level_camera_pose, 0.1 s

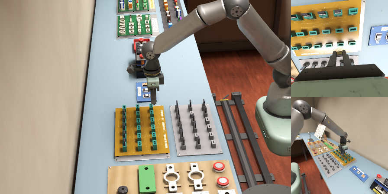R -9 1076 1688, 1 100 0, -5 0 100, 19. Base. Camera 1984, -2 53 85, 100 4 0
R498769672501600500495500600019 B500500500

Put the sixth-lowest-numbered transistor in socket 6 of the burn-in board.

R486769677500600500495500600000
